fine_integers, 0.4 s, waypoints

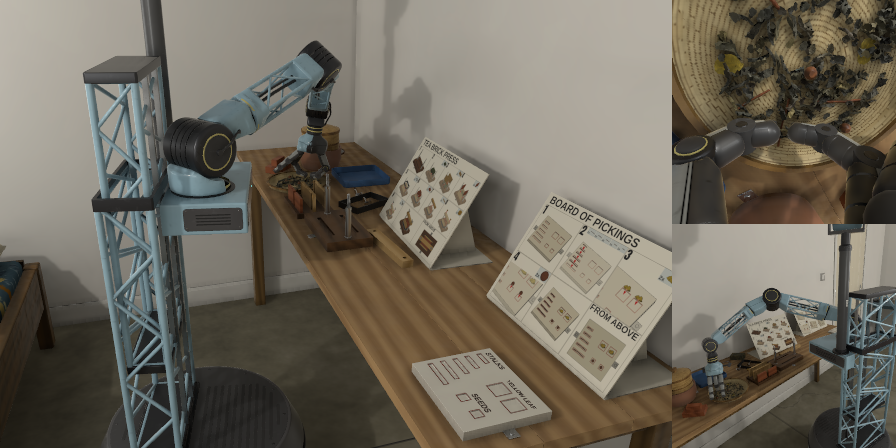R 370 783 799, -13 3 -99, -95 27 13, 7, tips 0 -16 158, 30 124 157, 0 14 160, -30 124 157. Base. Camera 249 -1472 1520, 9 92 -38, 100 -10 1
36973,78310,79929,18448,-24268,-1549,711,0,-1630,15760,3034,12436,15731,0,1411,16005,-3034,12441,15727,0,0,0

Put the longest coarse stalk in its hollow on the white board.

37002,78325,78879,18454,-24270,-1549,700,0,-1635,15718,3034,12451,15723,0,1369,16022,-3034,12455,15719,-2,0,2
